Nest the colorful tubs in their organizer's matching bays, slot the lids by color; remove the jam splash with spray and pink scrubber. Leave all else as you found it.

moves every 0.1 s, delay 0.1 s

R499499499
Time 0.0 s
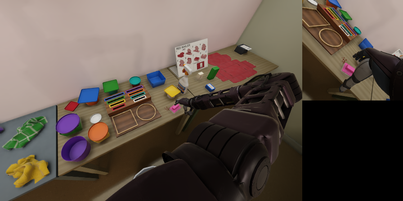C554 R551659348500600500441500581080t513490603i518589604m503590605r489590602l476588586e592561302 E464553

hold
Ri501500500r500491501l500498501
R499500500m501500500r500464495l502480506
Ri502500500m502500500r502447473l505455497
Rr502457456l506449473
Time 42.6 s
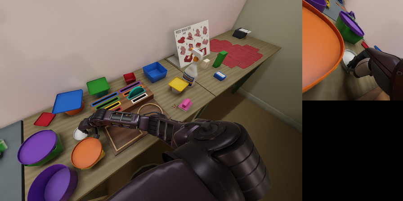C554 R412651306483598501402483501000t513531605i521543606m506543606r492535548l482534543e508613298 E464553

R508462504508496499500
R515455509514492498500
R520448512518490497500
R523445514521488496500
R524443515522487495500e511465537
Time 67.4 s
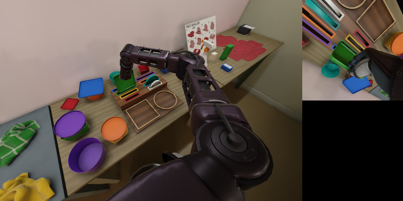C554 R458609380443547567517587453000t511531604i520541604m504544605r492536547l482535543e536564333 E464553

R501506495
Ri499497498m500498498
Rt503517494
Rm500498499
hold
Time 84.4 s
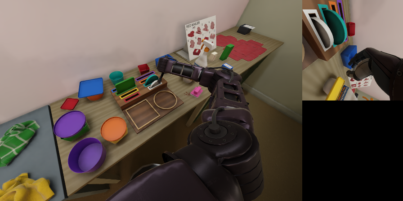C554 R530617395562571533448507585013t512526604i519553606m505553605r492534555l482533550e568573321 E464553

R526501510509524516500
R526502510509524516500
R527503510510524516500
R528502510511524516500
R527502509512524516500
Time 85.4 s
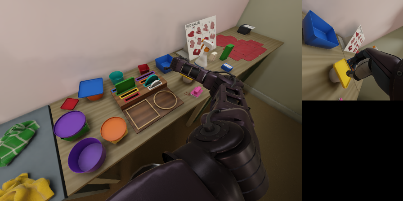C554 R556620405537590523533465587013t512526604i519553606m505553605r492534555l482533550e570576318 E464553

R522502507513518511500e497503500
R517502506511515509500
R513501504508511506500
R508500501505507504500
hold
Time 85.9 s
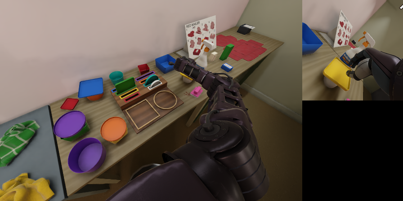C554 R566622408529591530560458568013t512526604i519553606m505553605r492534555l482533550e568578318 E464553

R500499499
hold
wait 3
R499499500
hold
hold
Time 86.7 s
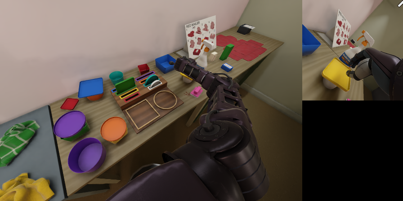C554 R566621409528591531562458567013t512526604i519553606m505553605r492534555l482533550e568579318 E464553

hold
R499511497t500496501i501504500m500504500
R498523496
R498532496t500496500
R499533498i500501500
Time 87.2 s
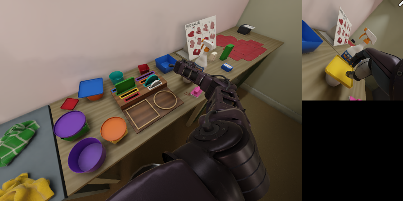C554 R566627408528591531562458567020t512523605i520556606m505556605r492534555l482533550e567581318 E464553

R499530498
R499523499
R499513499
hold
hold
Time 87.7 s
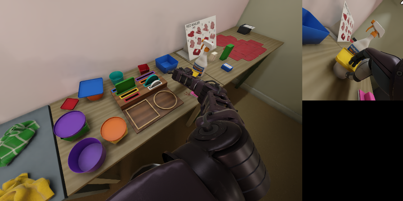C554 R566639408529591531562458567022t512522604i520557606m505557605r492534555l482533550e561587318 E464553

hold
Rt500505500i500494500m500495500
hold
R500499499i500494500m500495500
Rt500504500i500494500m500495500
Rt500504500i500494500m500495500
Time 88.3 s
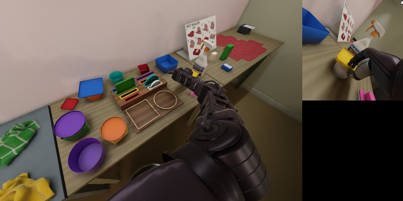C554 R566639408528591531562458567012t512526604i520550606m505551605r492534555l482533550e561587318 E464553

Rt500504500i500493500m500495500
Rt500504500i500494499m500495500
Rm500494500
Rt501503499i499496499m500498499
Rt501510496i498495498m499496497r500500499l500500498
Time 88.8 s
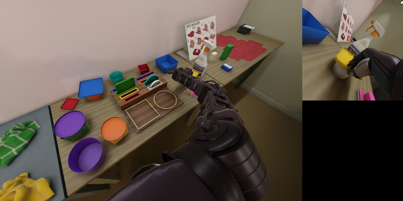C554 R566639408529591531562458567002t512529605i521543606m506545606r492534555l482533550e561587318 E464553

Rt501512496r500500497
Rt501513496i498493497m499495498
Rt502513496i498492497m500495498l501500498
Rt502514495r500500498
Rt502515494i497491496m500494497r500500498l501501498
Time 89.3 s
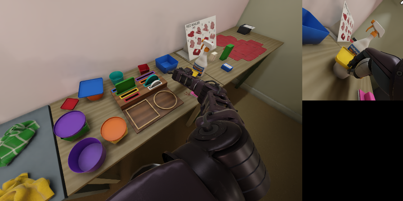C554 R566639408529591531562458567000t512531604i521542605m505544605r492534552l482533547e561587318 E464553

Rr500500498l500500498
hold
Ri497492497r500500498l500500498
hold
hold
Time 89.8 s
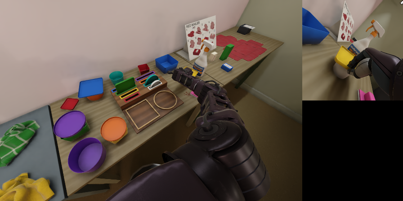C554 R566639408529591531562458567000t512532604i520542605m505544605r492534549l482533545e561587318 E464553

Rr500501499l500501499
hold
hold
R499488499500499499500
R497476499499497498500r499501499l500501499
R494467499496493495500
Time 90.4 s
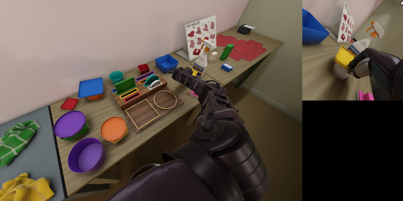C554 R565637408529591531561458567000t512532604i520542606m505544605r492535548l482534543e562586317 E464553

R489466499492488491500
R484465499489484487500
R481465500488480484500e509479504
R479466500487479483500
R479467499487478482500
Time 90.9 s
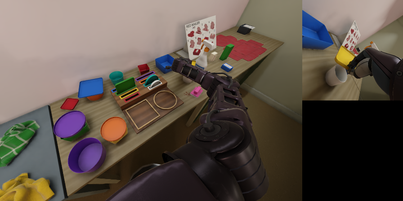C554 R559620408539588525533461586000t512532604i520542606m506544605r491535547l482535543e568578318 E464553

R479467498488478482500
R479466499489478482500
R479467499489478481500
R479466498490478480500
R479466498491478480500
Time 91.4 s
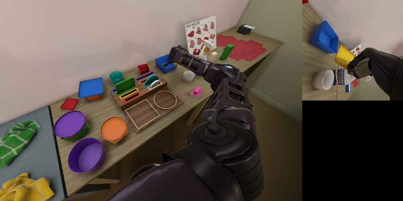C554 R549604408556578526488476596000t511532604i520542605m506545605r491535547l482535543e569570320 E464553

R480467498491478480500
R480467498492478480500
R480467497493478480500
R480468497493478480500
R481470497494477479500
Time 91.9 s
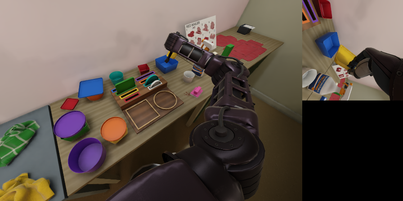C554 R540587408568561540449500586000t511532604i519542605m506545605r491535547l482535543e569565322 E464553

R482472496494477479500
R484475495494477480500
R485479494494476481500t504515495i499493498r500501500
R486482493494476482500
R488487492494476482500
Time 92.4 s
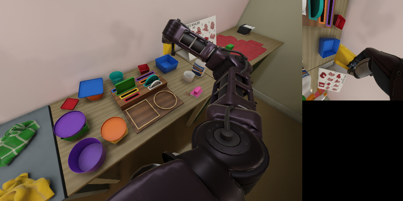C554 R532575407565543562425530559000t511531604i520541605m506545605r491536547l482535543e568560323 E464553

R489489491494475482500t504516494i498496498
R490492491494474483500
R491493491494474484500
R492493491495475484500
R491493491496474483500
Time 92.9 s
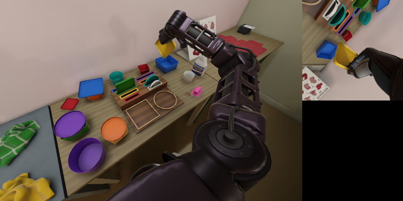C554 R526570404545534583420557520000t511531604i520540605m506545605r491536547l482535543e571557322 E464553

R491493491497474484500
R492493492497473484500
R492493492498473484500
R492493492499473484500
R492492492499473485500
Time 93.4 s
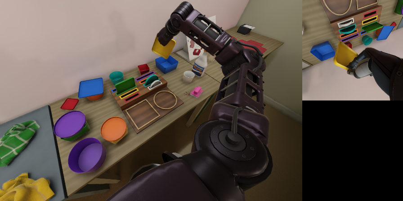C554 R521567400513530594438577484000t511531604i520540605m506545605r491536547l482535543e573554321 E464553

R491493492499473485500
R487497491500472485500e499494502
R481502488501472486500
R471510483501473487500t505517494i499497499m499493497
R461520478501475488500
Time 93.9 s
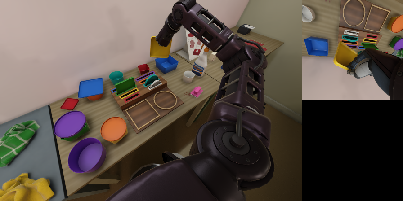C554 R513566396476532592472588462000t511531604i520540605m506545605r491536547l482535543e572552321 E464553

R454528476501480490500
R451533475501484492500
R451535474501487494500t504515494i498494498
R451536473501489494500
R451536473501489495500
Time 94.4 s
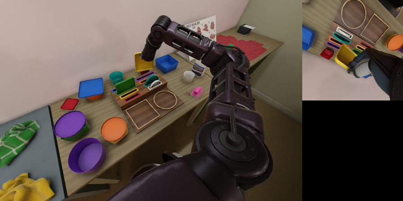C554 R490581384455535582498591459000t513532604i520542606m505545605r491536547l482535543e565557325 E464553

R452535474501489495500
R456532476500490495500
R462527479500492496500
R472521484500494497500
R481513489501495499500
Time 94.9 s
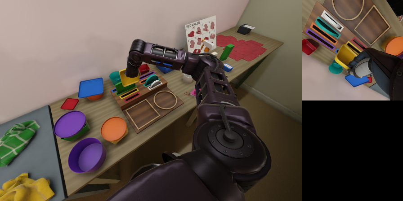C554 R469597372445539574512591461000t513532604i520542606m505545605r491536547l482535543e551564330 E464553

R490506494
R497502497500499500500
Rt502515494
R500499499
hold
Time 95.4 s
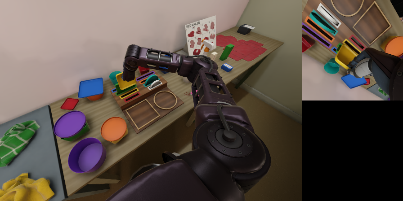C554 R465600371443539572514591462000t512532604i520542606m505545605r491536547l482535543e547566330 E464553

R499501500499500500500
R498506501496499501500
R498510503494499501500e500500500
R498512504493499501500
R497513504492499501500
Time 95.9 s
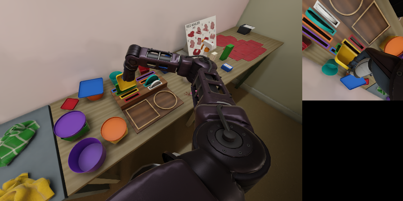C554 R465603372442543569514589457000t512532604i520542606m505545605r491536547l482535543e547567330 E464553

R497514503492499501500
R497513503493499500500
R498510503494499500500
R498507502495499500500
R499503500498500500500
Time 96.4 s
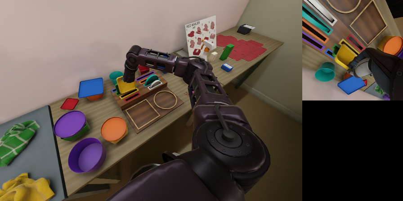C554 R463609374441551563514583446000t512532604i520542606m505545605r491536547l482535543e544568331 E464553

hold
hold
hold
hold
R501503499
R501507499499500500500
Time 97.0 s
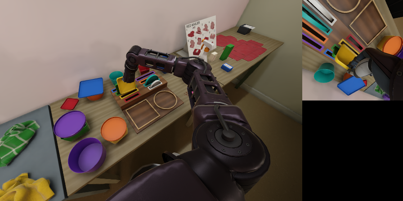C554 R463610374441551562514582445000t512532604i520542606m505545605r491536547l482535543e543569331 E464553

R500509500
R499508501
R500507501
R502505500501500501500
R503504498502500502500
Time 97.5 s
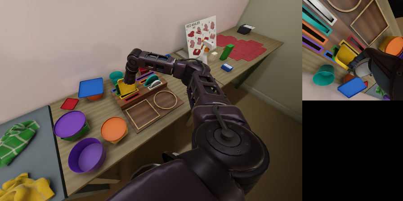C554 R464614375441552562514582444000t512532604i520542606m505545605r491536547l482535543e543570330 E464553

R504503495504500503500
R503502494505500503500
R503502493505500503500
R503502493505500503500
R503503493505500503500
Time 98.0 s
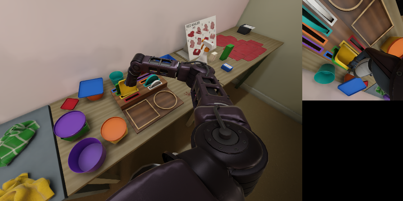C554 R465616373438545565510586450000t512532604i520542606m505545605r491536547l482535543e547572329 E464553

R502502494505500503500
R502502494504500502500
R501501496503500501500
hold
hold
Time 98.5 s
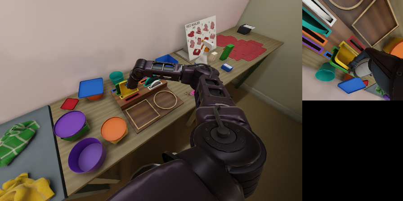C554 R466617371437538568507589456000t512532604i520542606m505545605r491536547l482535543e551573328 E464553

hold
R499502496503499499500
R498505494505499499500
R497507492507500499500t501515494i499495498
R497508492507500499500
R498510492506499499500
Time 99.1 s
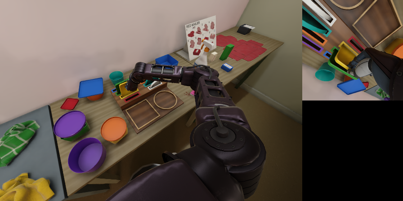C554 R466619370437535569508592461000t512532604i520542606m505545605r491536547l482535543e551574327 E464553

R499514493505499499500
R500515494503500499500
R500515496
R500510498
hold
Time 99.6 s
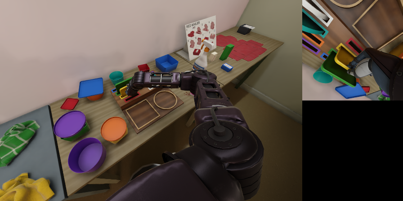C554 R465625367437531571509594467000t511532604i520541605m505544605r491536547l482535543e551578326 E464553

hold
Rt503516493i499497499
hold
Rt501508497i500498499m500497498
R500499499t500500501i500499500m500499500
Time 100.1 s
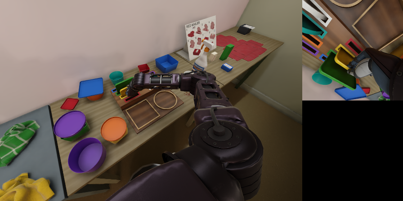C554 R465626367437531571509594467000t512532604i520542605m505544605r491536547l482535543e551579326 E464553

Rt500498500i500502500m500502500
Rt500497500i500505501m500505500
Rt500494499i500512500m500508499r500500501l500500501
Rt501494499i500511499m500507500r500500503l501497503
Rt501498500i499513499r500499504l500499503
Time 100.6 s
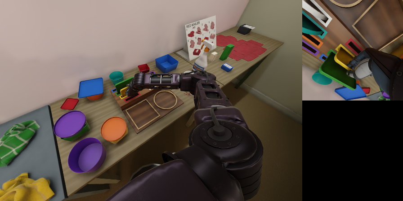C554 R465626367437531571509594467010t511526604i520547606m505550605r491536548l481535543e551579326 E464553

Ri500504500r500498506l501499505
R502497495t500502500l500499504
R507494490
R511489486t500501500i500498500r500500502l500500501
R511483486l501500501
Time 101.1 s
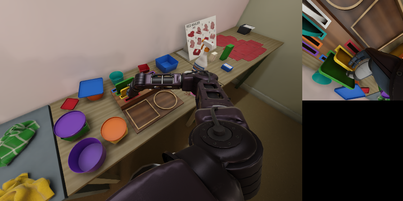C554 R467625365437531571509594467015t512526604i520553606m505553605r491534554l482532549e553578325 E464553

R509477489r500500501
R505472493
R502476496
R500485498
hold
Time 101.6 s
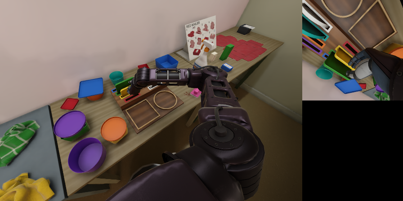C554 R471614361437531571509594467014t512526604i520552606m505553605r491534555l482533550e558573325 E464553

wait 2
Rt500499500i500502500
Rt500491502i500511502m500506502r500500503l500500501
Rt500479502i499524502m500518503r500501522l501497510
Rt500470500i498528500m499525502r498523543l499508532
Rt501472497i498525496m498525499r497548542l494535539
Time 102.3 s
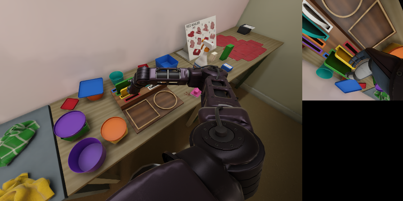C554 R471614361437531571509594467032t512517606i520564608m505560607r492533562l483531553e558573325 E464553

Rm498518498r497549524l493553525
Rm499512498r500535504l495544506
Rr501516498l499524494
Rm500503499l500510495
B497500500
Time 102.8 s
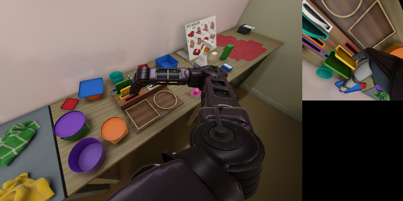C554 R471614361437531571509594467080t513490603i518585605m503588606r489587603l476583589e558573325 E464553

B488502500
B475505500
R501497495501500500500 B463508500
R501497495 B452510500
B444512500
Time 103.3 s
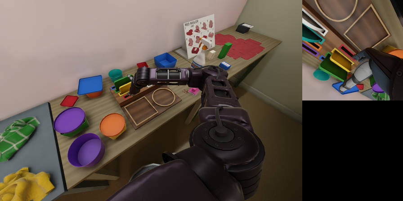C554 R471614360437531571510594467080t513489603i518586605m503589605r490590602l476587586e559572324 E464553

B441513499
B440513499
B441513500
B445512500
B453510500
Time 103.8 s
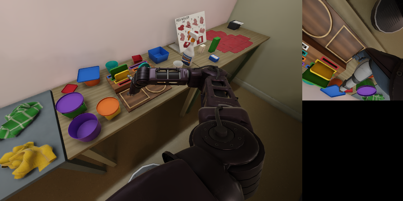C554 R470614361437531571510594468080t513489603i518586605m503589605r490590602l476587586e558573326 E464553

B463507500
B475505500
B488503500
hold
hold
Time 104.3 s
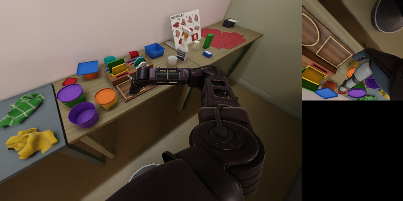C554 R470613362437531572509594468080t513489603i518586605m503589605r490590602l476587586e557573327 E464553

hold
hold
hold
hold
hold
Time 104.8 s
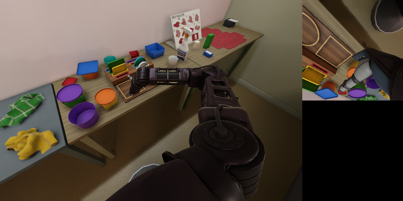C554 R470614361437531572510594468080t513489603i518586605m503589605r490590602l476587586e558573326 E464553

R492500500498504503500t500502501i500499500m500498500r500498500l500498501
R484499500495509506500t499512501i500490500m500488500r500488500l500490505
R476499500492515508500m500488500l500490505
R471499498490518510500t500511501i500493499m500488500r500489500l500489503
R469499495488521513500t500506499i500492499m500488500r500489500l500489501
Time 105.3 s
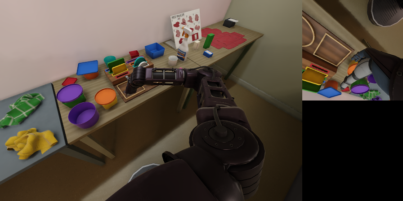C554 R465614362443532576500592461068t512497605i518576606m503580605r490580602l476579590e553575327 E464553

R470500491487522514500t500506499i500489500m500488500r500489500l500487500
R471499489487523514500t500509500i500489500m500488500r500489500l500490500
R472499488486522514500t500511500i500489500m500489500r500489500l500495500
R472498488486522514500t500510500i500494500m500495500r500495500l500497500
R472498487486522514500t500509500i500496500m500496500r500495500
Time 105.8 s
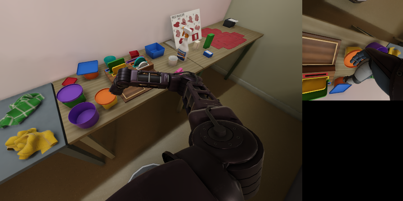C554 R452614359466539585463578449039t512511605i518562606m503562605r490564603l477562592e538582327 E464553

R472498488486522514500t500503499i500496499m500497499
R472498488485522514500t500504500i500499500m500499500
R472498489484521514500
R473498489484521514500t500502500
R473498489484521515500e476504494
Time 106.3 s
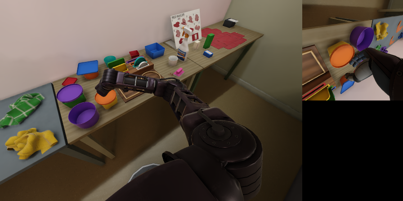C554 R439614353487556582429552453026t512519605i518558605m503558605r490559603l476561592e524588324 E464553

R473498488485521514500e477501495
R474498488484520514500
R475499487483520514500
R477501485483520514500
R480503481483520514500
